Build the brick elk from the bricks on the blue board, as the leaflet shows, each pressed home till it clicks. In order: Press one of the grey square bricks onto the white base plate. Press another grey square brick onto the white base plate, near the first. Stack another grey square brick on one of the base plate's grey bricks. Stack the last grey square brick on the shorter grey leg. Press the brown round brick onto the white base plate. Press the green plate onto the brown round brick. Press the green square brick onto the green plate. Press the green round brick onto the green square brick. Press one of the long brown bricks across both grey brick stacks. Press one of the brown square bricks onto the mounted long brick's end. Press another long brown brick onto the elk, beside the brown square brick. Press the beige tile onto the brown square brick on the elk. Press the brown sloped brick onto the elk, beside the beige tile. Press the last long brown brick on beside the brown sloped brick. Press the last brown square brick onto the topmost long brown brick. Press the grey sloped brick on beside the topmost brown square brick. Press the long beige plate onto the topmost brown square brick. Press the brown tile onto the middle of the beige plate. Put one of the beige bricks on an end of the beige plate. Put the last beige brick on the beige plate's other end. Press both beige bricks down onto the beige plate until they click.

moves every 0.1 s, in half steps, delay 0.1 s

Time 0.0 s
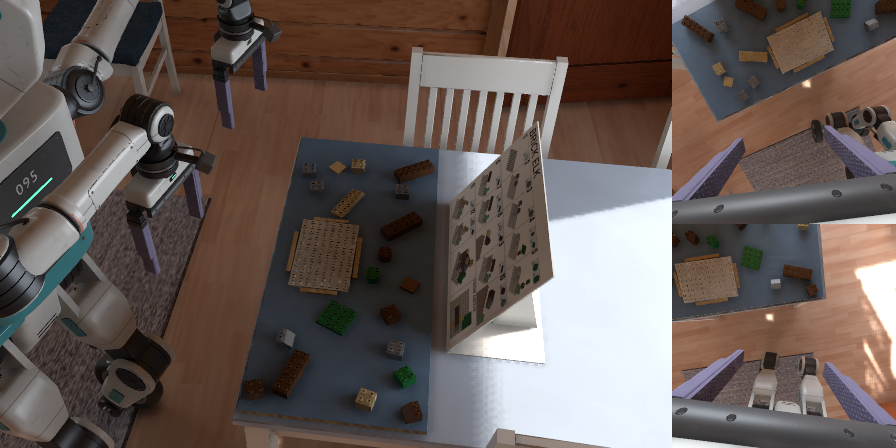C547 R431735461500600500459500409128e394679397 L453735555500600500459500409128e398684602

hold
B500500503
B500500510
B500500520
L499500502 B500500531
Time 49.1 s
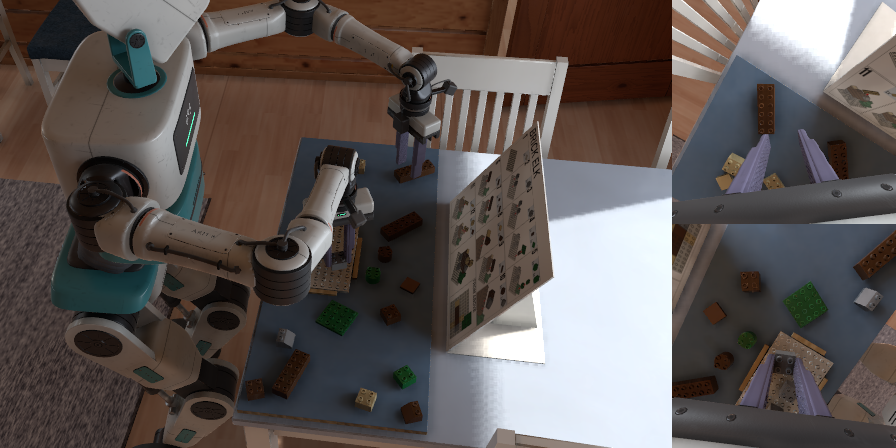C547 R501788497500600500403500477031e480709425 L543788565500600500555500416045e481710607

R469496554500536500500
R472498547500532500500
R476504539502526501500
R483514527502520501500
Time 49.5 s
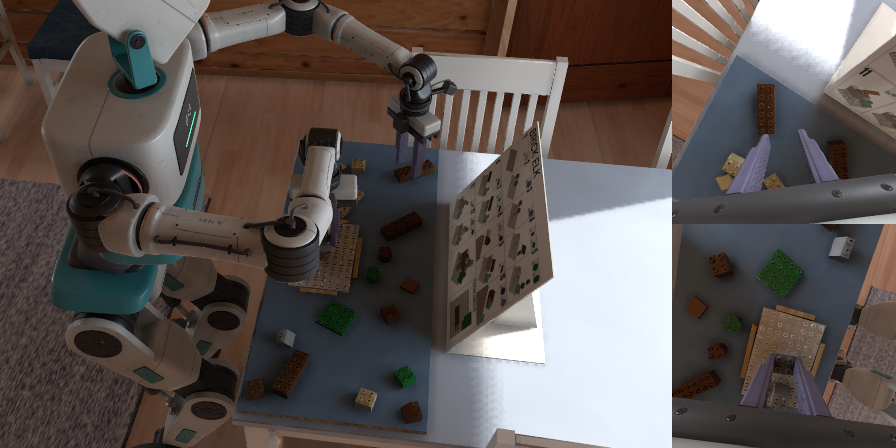C547 R493787509500600500400500506031e483708436 L543788565500600500555500416045e481710607

R489522517500512500500
R495522509500506500500
R498516504
hold
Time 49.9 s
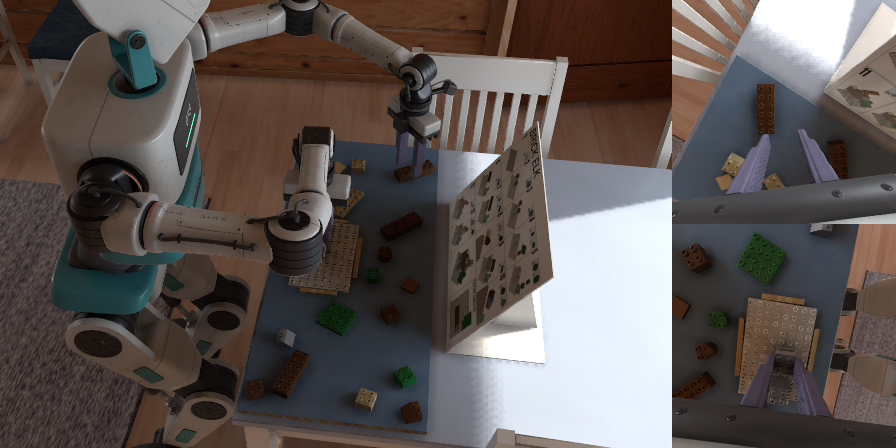C547 R491791512500600500401500514031e484710439 L543788565500600500555500416045e481710607

R500502500
hold
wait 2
R499504502500502500500
R501508503
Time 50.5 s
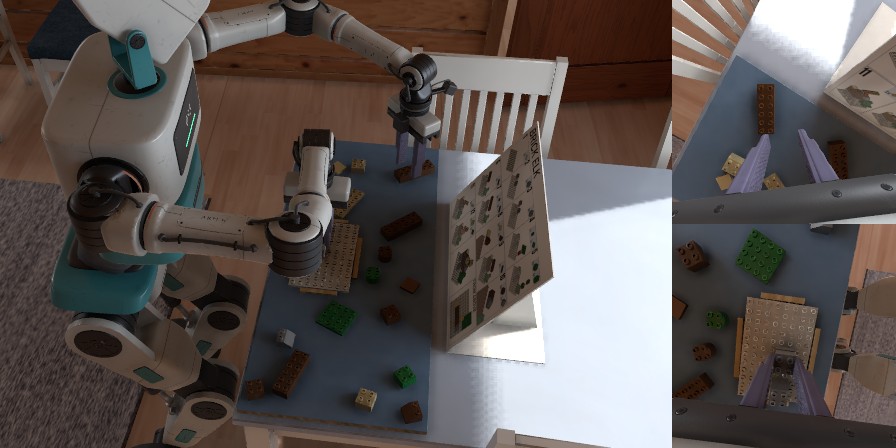C547 R491792512500600500401500514031e484711439 L543788565500600500555500416045e481710607

R501508503
R502508501
R500506500
R500506500
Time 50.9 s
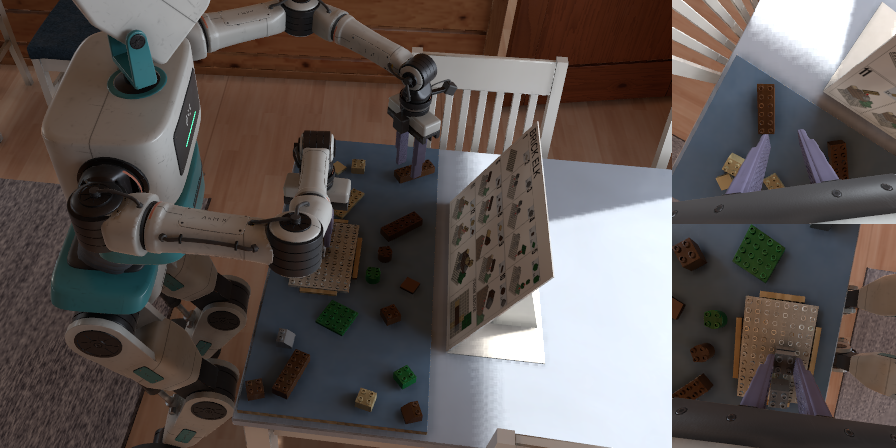C547 R491794513500600500401500515031e484712439 L543788565500600500555500416045e481710607

R500508500
R500512500
R500516500
R500520500
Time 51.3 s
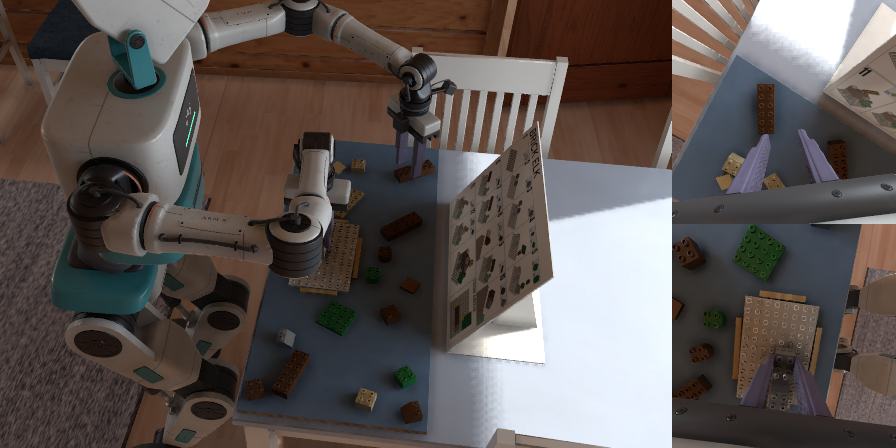C547 R491795513500600500401500515031e484713440 L543788565500600500555500416045e481710607

hold
R500516500500500500500
hold
hold
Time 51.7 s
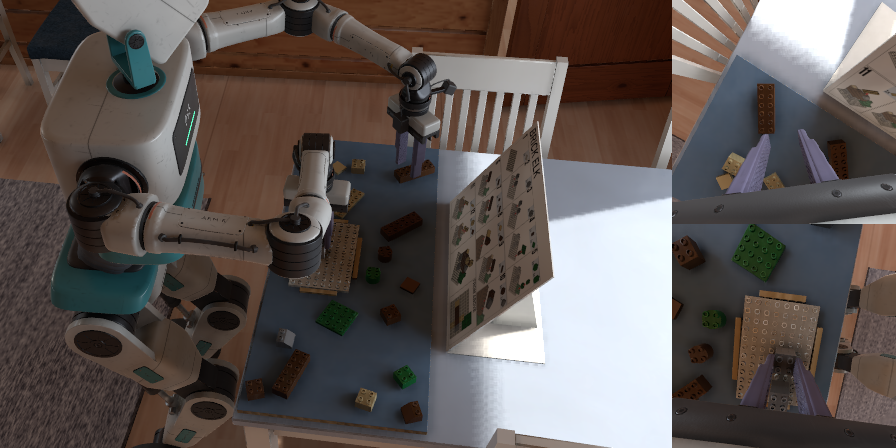C547 R491795513500600500401500515031e484713440 L543788565500600500555500416045e481710607

R500508500
R500502500500500500515
hold
hold
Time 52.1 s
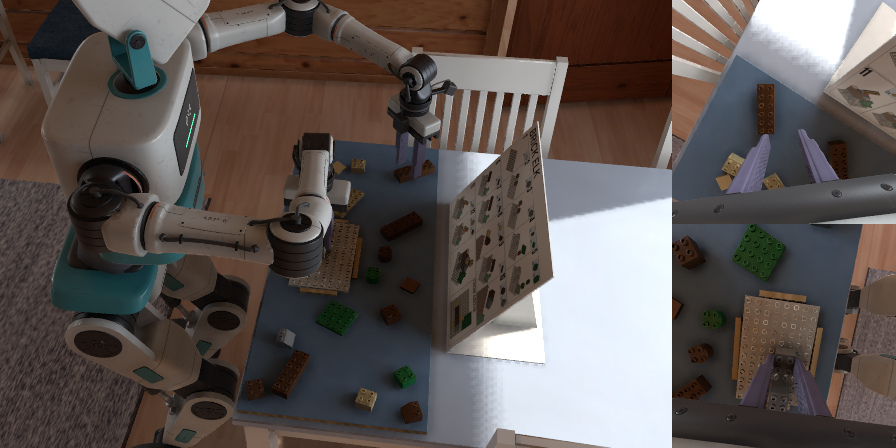C547 R491795513500600500401500515031e484713440 L543788565500600500555500416045e481711607

hold
R500500500
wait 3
R500484500
R503468499
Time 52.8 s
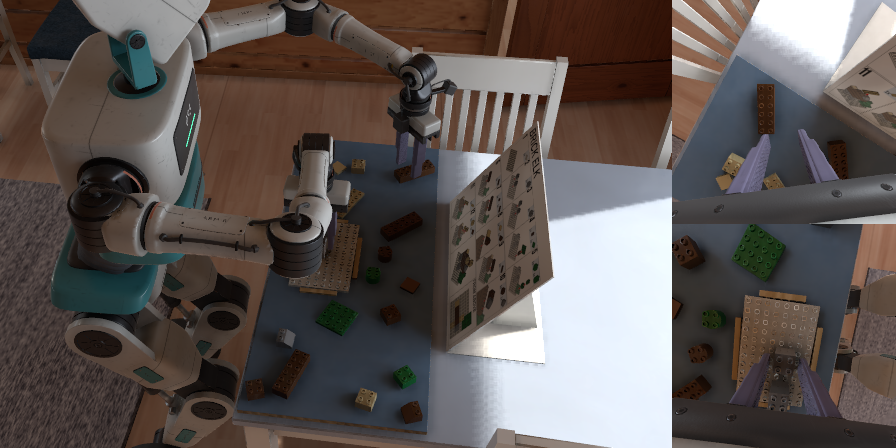C547 R491795513500600500401500515046e484712440 L543788565500600500555500416045e481710607

R514460499500496500500
R530462498500492500500
R559478496500486500500
R583494495500480500500
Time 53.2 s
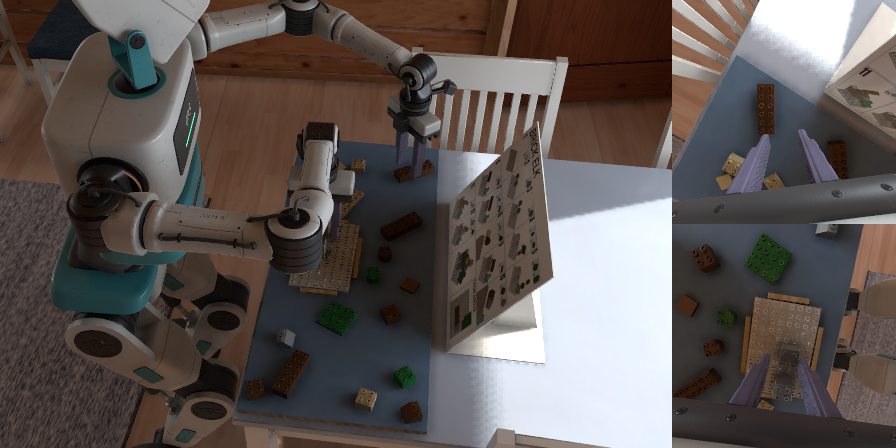C547 R494787513500600500401500512046e484709439 L543788565500600500555500416045e481710607

R597506493500476500500
R602514492500474500500
R595518492500476500500
R581522494501480498500
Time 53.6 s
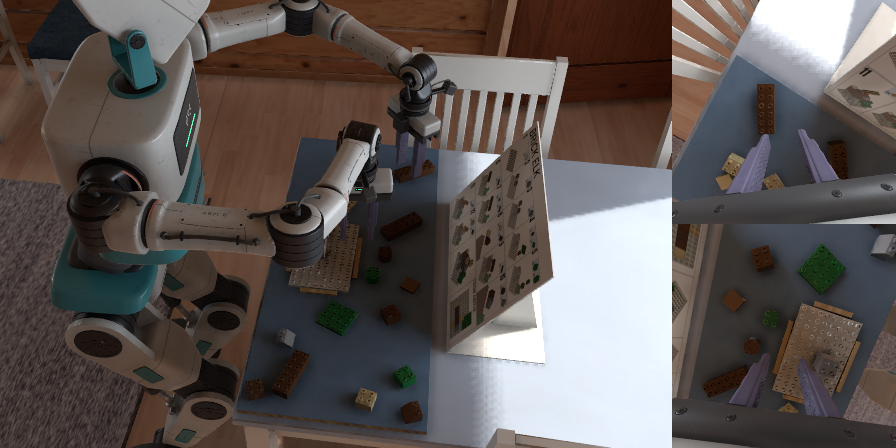C547 R515788511499600500400499495046e484710443 L543788565500600500555500416045e481710607

R555528496499486497500
R529532497499492497500
R513526500
R506516501
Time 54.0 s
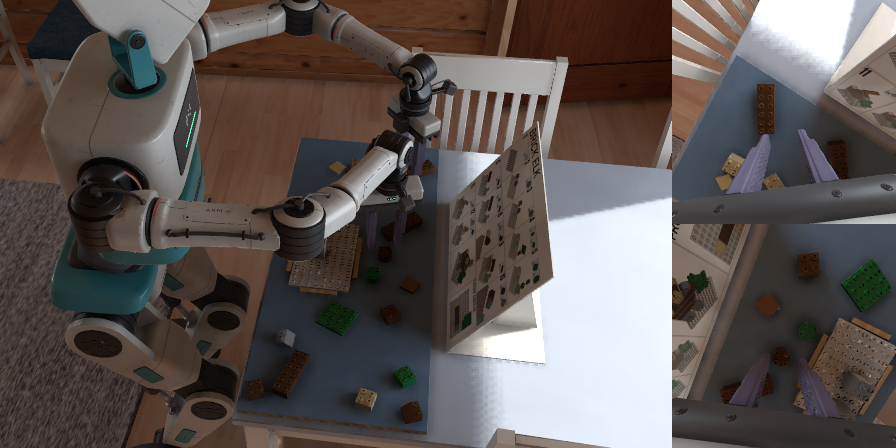C547 R527794510499600499401499484046e485714450 L543788565500600500555500416045e481710607

R500508500
hold
R501502498
hold
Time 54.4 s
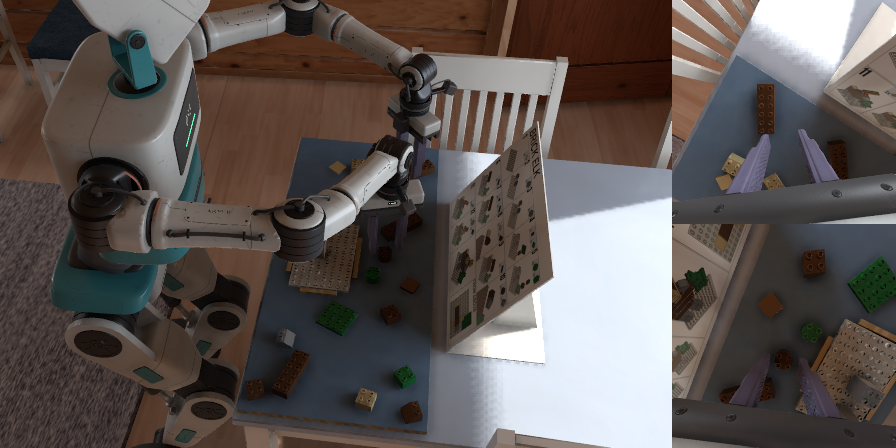C547 R527796510500600500401500484046e485716450 L543788565500600500555500416045e481710607

hold
R499504502500498500500
R501508503
R501510503500498500500
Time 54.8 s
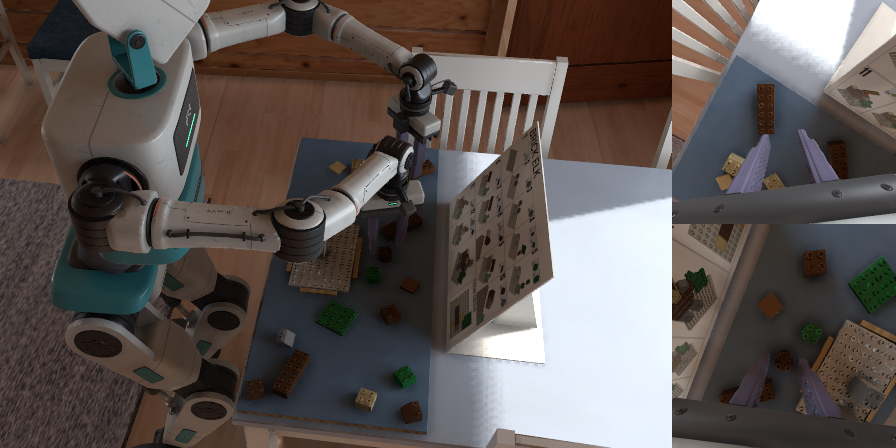C547 R528796510500600500401500483046e485716450 L543788565500600500555500416045e481710607

R500510500
R500512500
R500512500
R500512500
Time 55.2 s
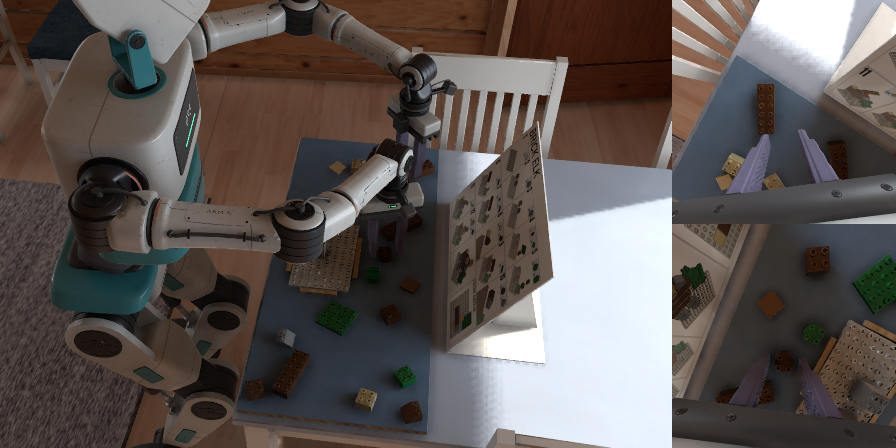C547 R528798510500600500402500482046e484717451 L543788565500600500555500416045e481710607

R500510500
R500508500
R500506500
R500504500
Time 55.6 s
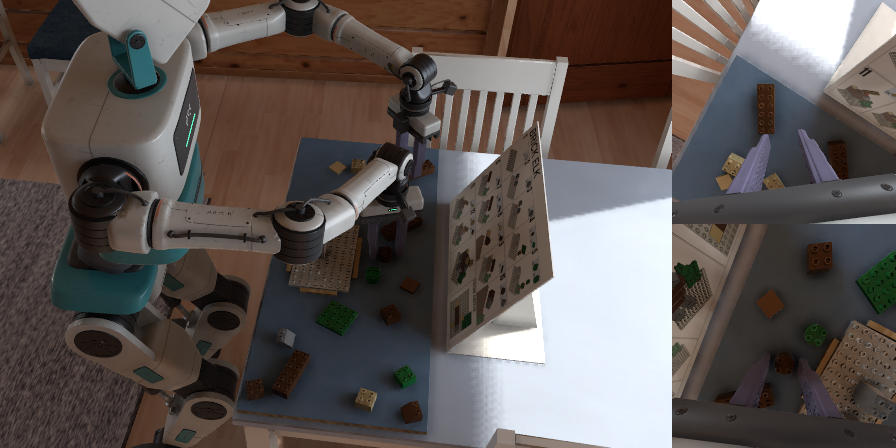C547 R528801510500600500402500482046e484718451 L543788565500600500555500416045e481710607

R500502500
R500502500500500500460
R500502500500500500460
R500500500500500500460
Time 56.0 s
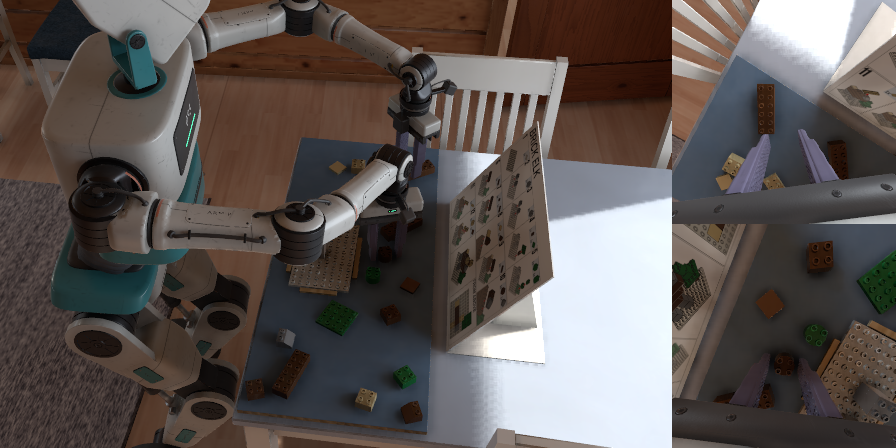C547 R528801510500600500402500482046e484719451 L543788565500600500555500416045e481710607

R500500500500500500465
hold
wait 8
R498484499
R495468497500502500500
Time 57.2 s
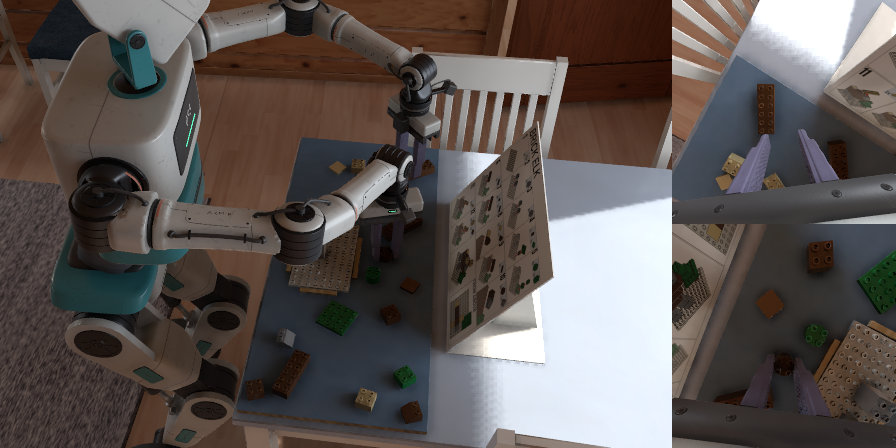C547 R528802510500600500402500482031e484719451 L543788565500600500555500416045e481710607

R480458487500508500500
R461458472500516500500
R440468456502524501500
R422484446501530503500
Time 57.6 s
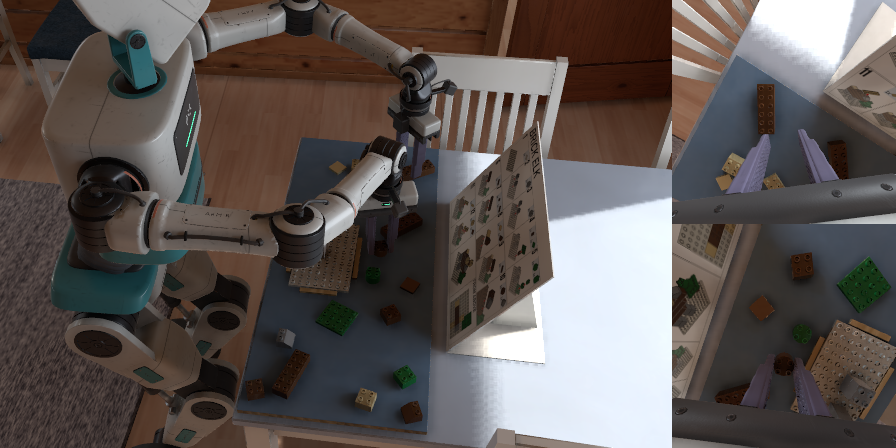C547 R523793507501600500401501488031e484714444 L543788565500600500555500416045e481710607

R424498447499530502500
R435508456499526502500
R457518470498518504500
R476528482499510502500e493508483
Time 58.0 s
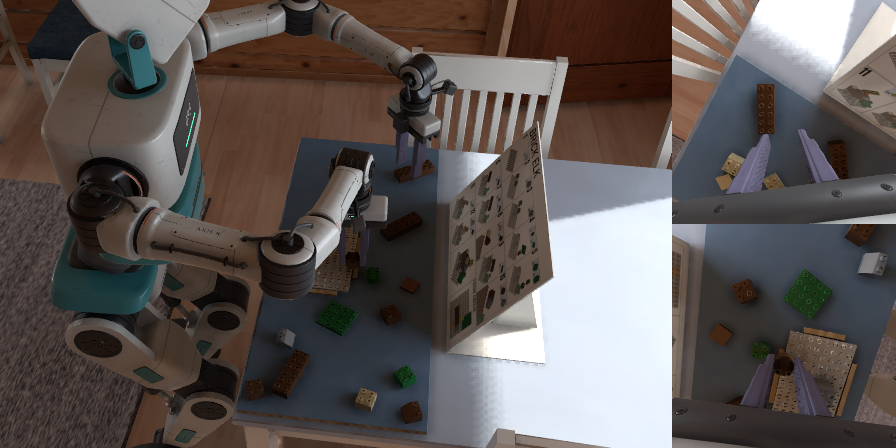C547 R508792497501600500400501510031e481711427 L543788565500600500555500416045e481710607

R490526493e498502495
R495516497e500504500 Le502496496
R497506501
hold
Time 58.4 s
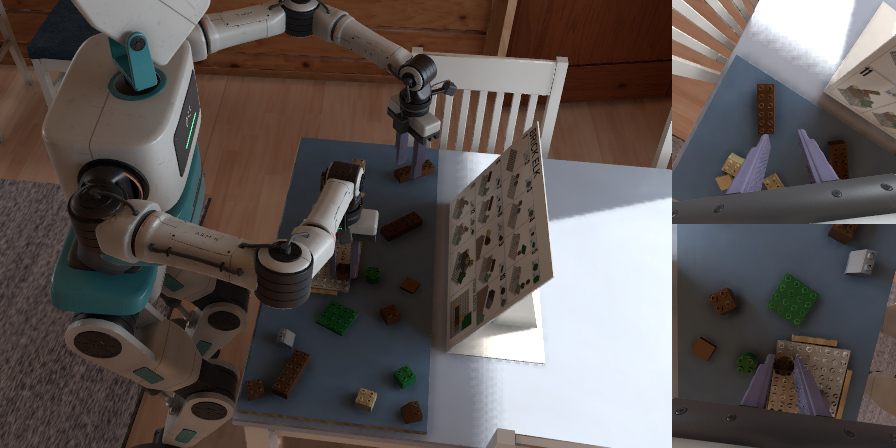C547 R505797494500600500401500514031e480713425 L543788565500600500555500416045e481710607

R500502500
hold
hold
R500504500
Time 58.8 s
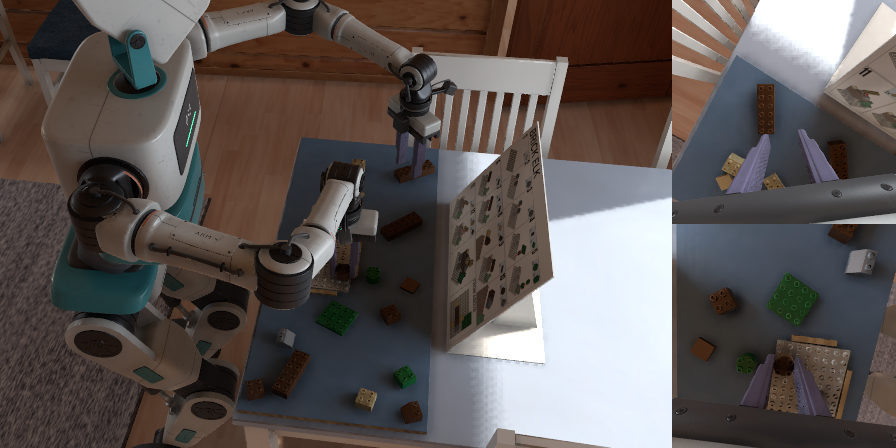C547 R505797494500600500401500514031e480713425 L543788565500600500555500416045e481710607

R502508501499502502500
R500510500
R500508500500500500500
R500506500
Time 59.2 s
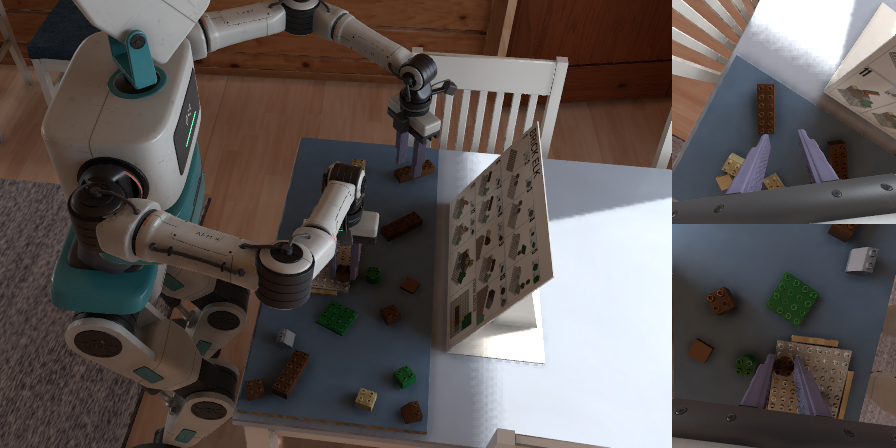C547 R505799494500600499401500515031e480714426 L543788565500600500555500416045e481710607

R500504500
R500508500
R500512500
R500516500
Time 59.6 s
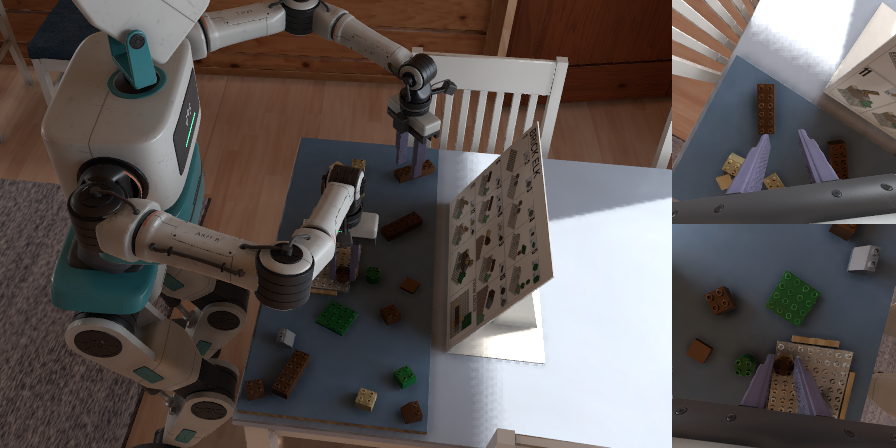C547 R505799494500600499401500515031e480714426 L543788565500600500555500416045e481710607

R500520500
R500516500
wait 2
R500508500
R500502500500500500516
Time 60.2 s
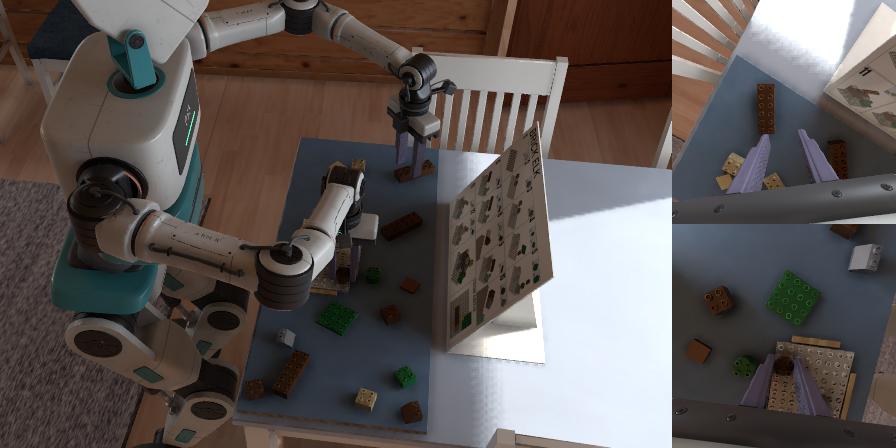C547 R505800494500600499401500515031e480715426 L543788565500600500555500416045e481710607

hold
hold
hold
hold
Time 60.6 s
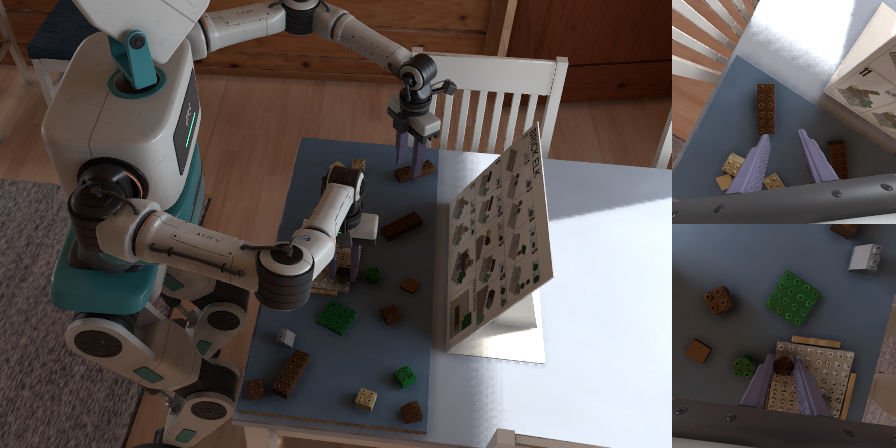C547 R505800494500600499401500514047e480715426 L543788565500600500555500416045e481710607

hold
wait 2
R501484498
R500470496502502501532
R499466486502508501500
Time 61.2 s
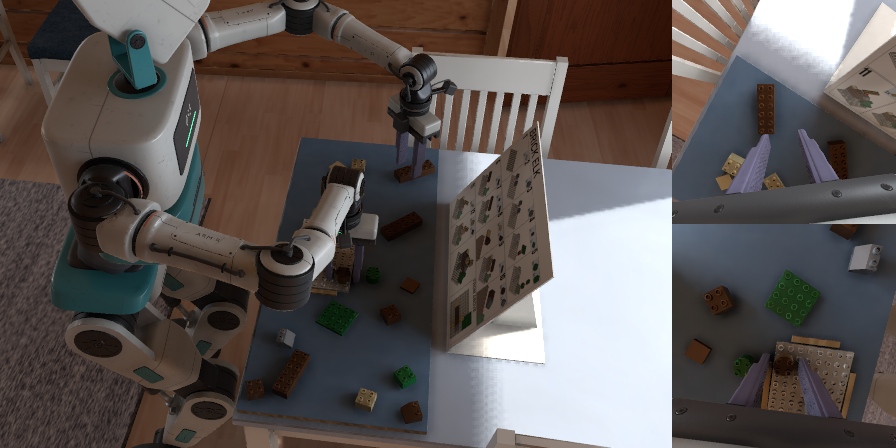C547 R505799494500600500401500515047e480714426 L543788565500600500555500416045e481710607

R495472472500514500500
R493482455500522500500
R492494443500528500500
R491500436500532500500
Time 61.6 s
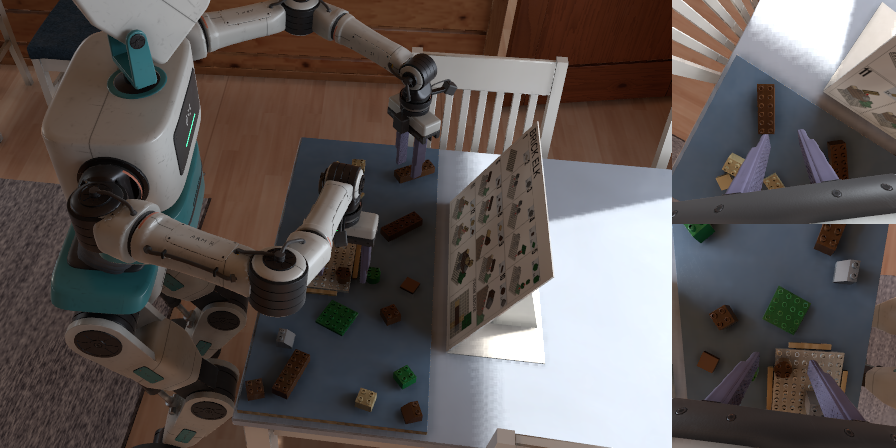C547 R504793487500600500404500528079e476711416 L543788565500600500555500416045e481710607

R491504433499532502500
R489506440499530502500
R490510451499524502500
R495518468500516500500
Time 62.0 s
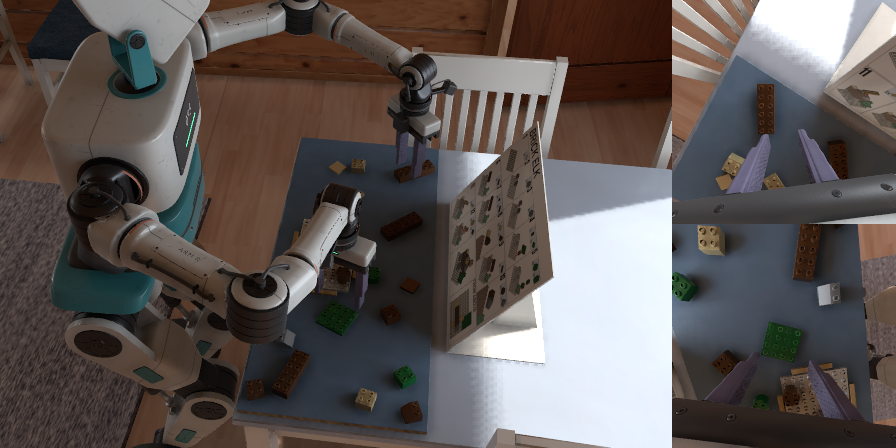C547 R502794475500600500412500547079e471711407 L543788565500600500555500416045e481710607

R499526481498510499500
R499524490
R499516497500502500500
hold
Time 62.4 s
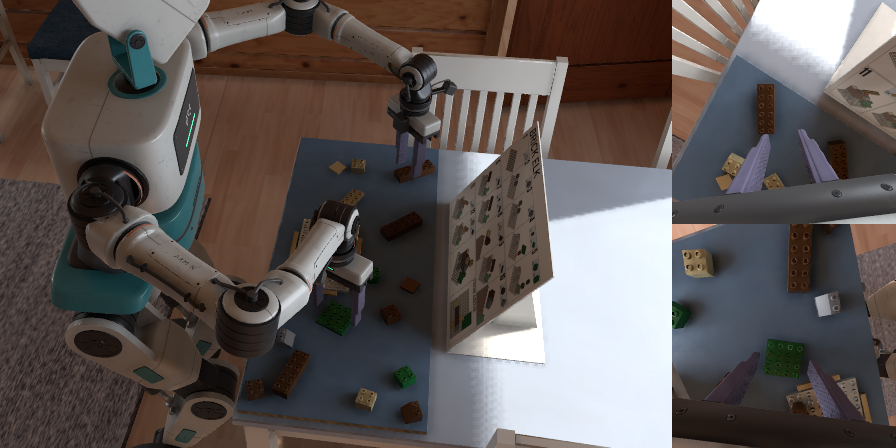C547 R501798470500600500416500554079e468713404 L543788565500600500555500416045e481710607

hold
R500500500
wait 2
R502504501500498500500
R504508502
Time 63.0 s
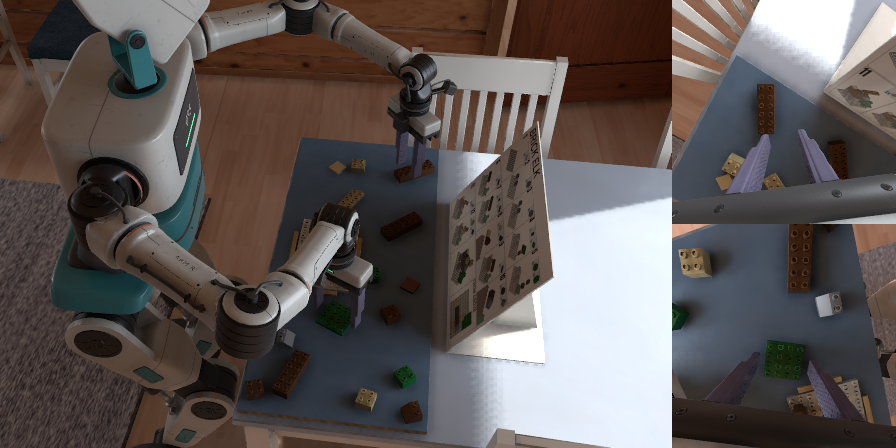C547 R501799469500600500416500555079e468714404 L543788565500600500555500416045e481710607

R501512503e505500507
R500512500
R500510500
R500510500
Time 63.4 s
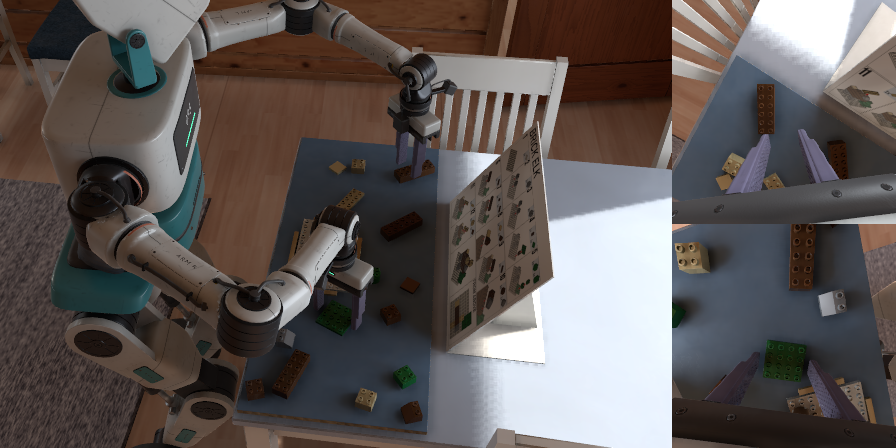C547 R501801470500600500416500554079e469714405 L543788565500600500555500416045e481710607

R500508500
hold
R500502500
R500502500500500500460
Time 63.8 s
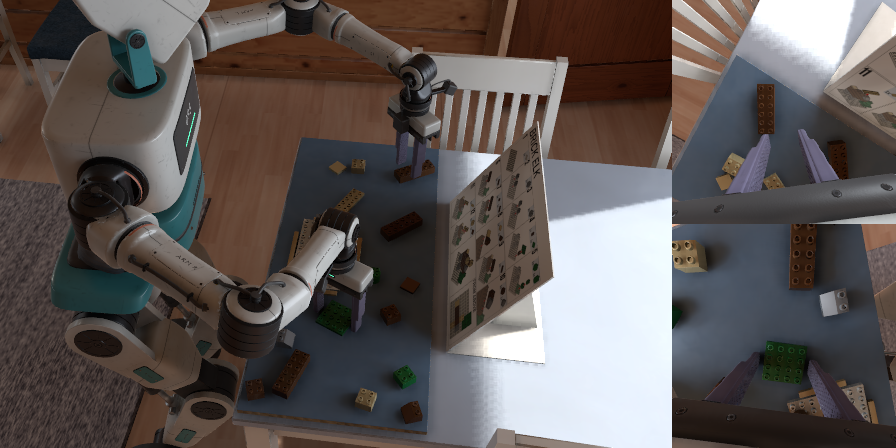C547 R501803470500600500416500554079e469715405 L543788565500600500555500416045e481710607

R500500500500500500460
R500500500500500500460
R500500500500500500460
R500500500500500500490
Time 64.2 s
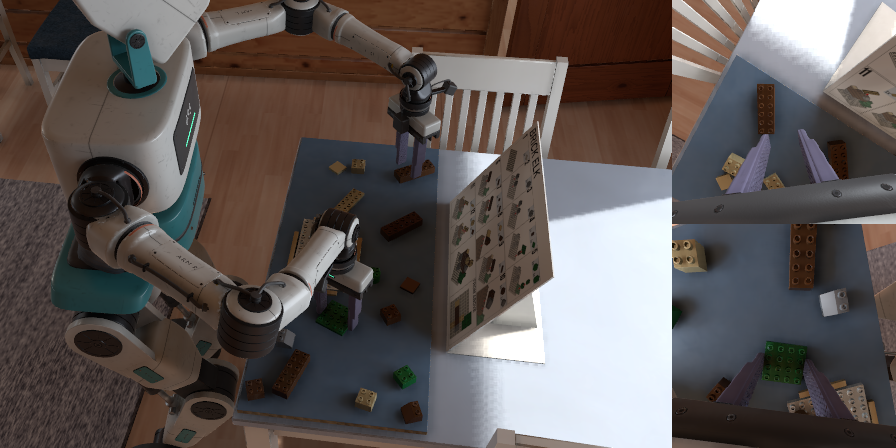C547 R501803470500600500416500554063e469715405 L543788565500600500555500416045e481710607

R500500500500500500490
R500500500500500500490
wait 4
R502486501500498500500
R502472505
R502460517500492500500
R502456533500484500500
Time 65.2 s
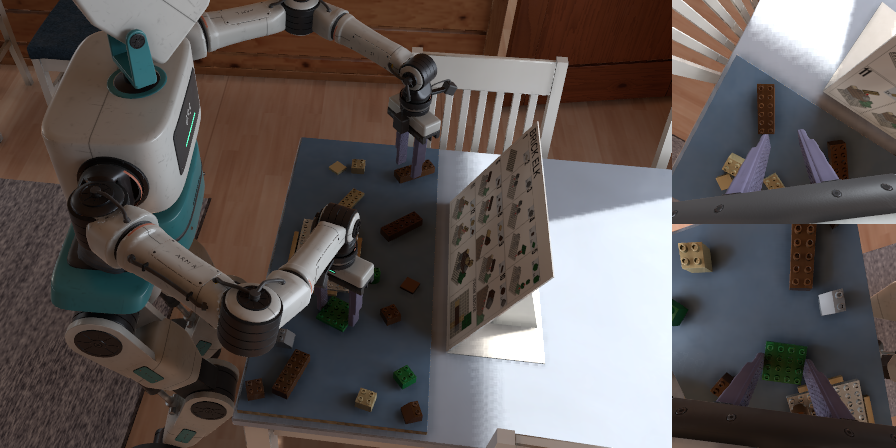C547 R501799470500600500415500553063e469714405 L543788565500600500555500416045e481710607

R507458549499476502500
R510468562499470502500
R509476567500468500500
R509484564501470498500
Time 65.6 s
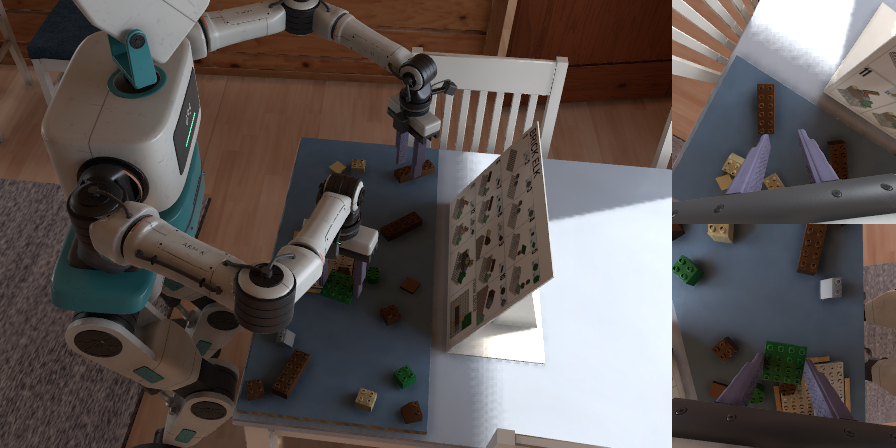C547 R503791482499600500406500535063e474710412 L543788565500600500555500416045e481710607

R507492554501474498500
R507502542500478500500
R504514530500486500500
R502522517503492499500
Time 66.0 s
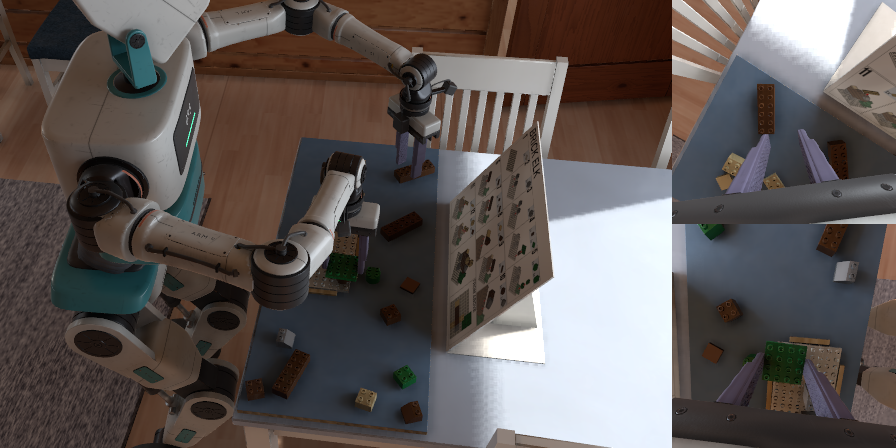C547 R505790493500600499402500517063e479710423 L543788565500600500555500416045e481710607

R501520507
R501512503500498500500
R502506501
hold
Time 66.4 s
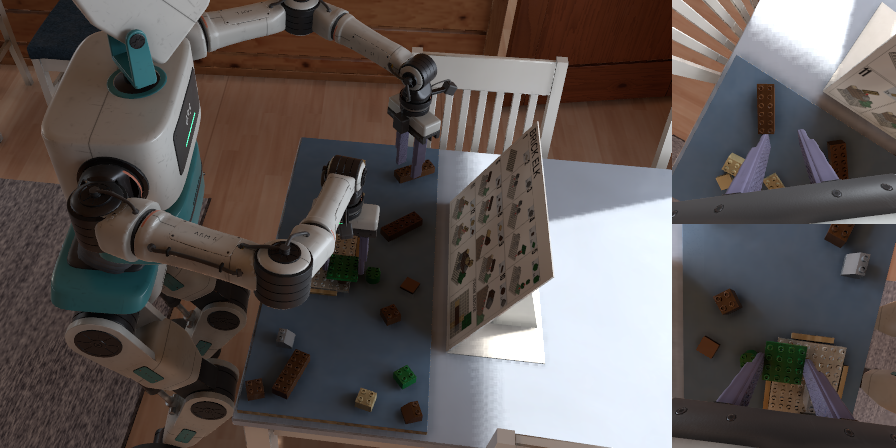C547 R505794495500600500401500514063e480712425 L543788565500600500555500416045e481710607

hold
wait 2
R498504499
R498508499500502500500
R497510501
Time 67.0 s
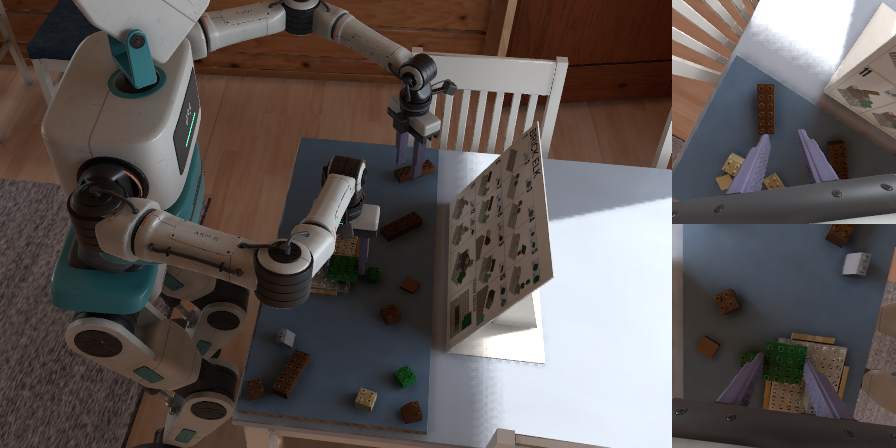C547 R505794494500600500401500515063e480713425 L543788565500600500555500416045e481710607

R500508500
R500506500
R500504500e500494500
R500508500
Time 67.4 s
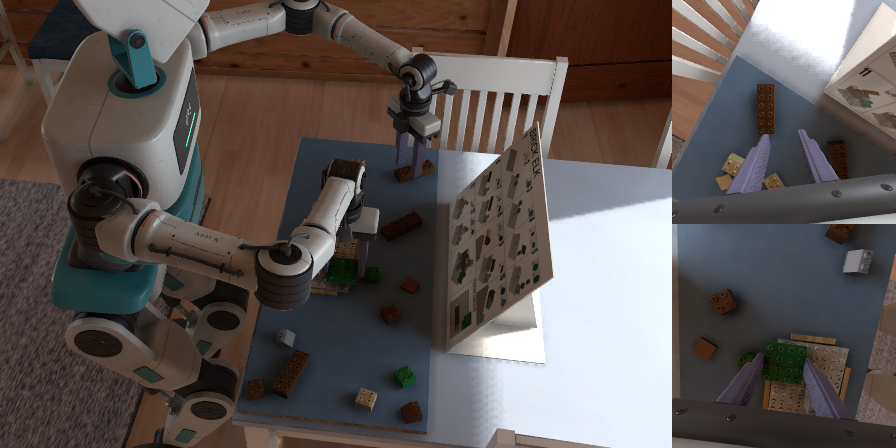C547 R505796494500600500401500515063e480713425 L543788565500600500555500416045e481710607

R500512500
R500516500
R500520500
R500516500
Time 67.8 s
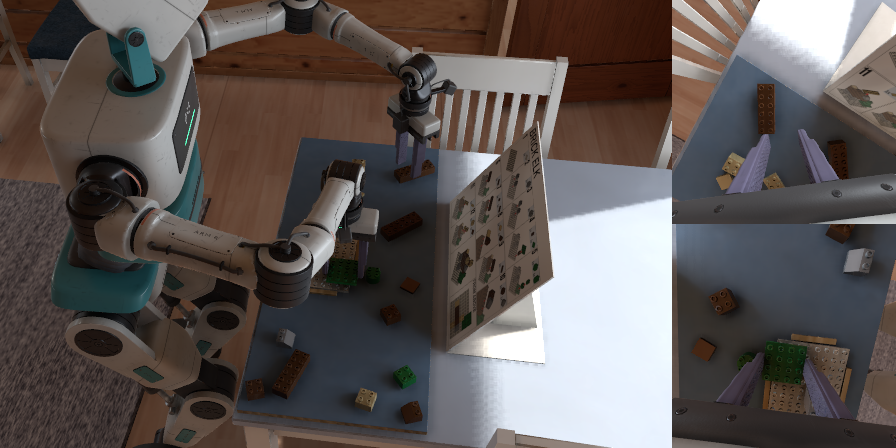C547 R505797494500600500401500515063e480713425 L543788565500600500555500416045e481709606

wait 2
R500508500
R500502500500500500515
R500500500
hold
